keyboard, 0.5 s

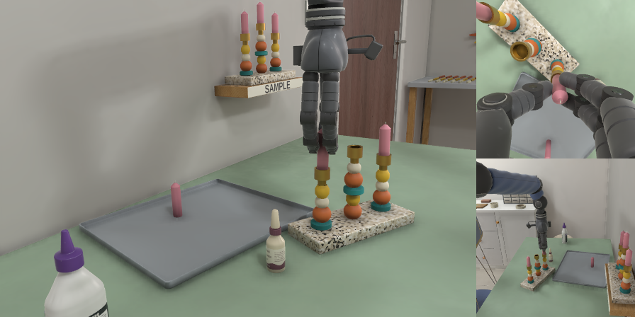R 137 163 676, 1 100 -1, -35 0 -94, 6, tips 0 -14 176, 15 14 178, -15 15 178. Base. Camera 343, -1 27 96, 100 4 0

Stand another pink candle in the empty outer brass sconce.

> f4 w1 x6 thumb 0 13 -6 index 0 -10 -4 middle 0 -10 -4
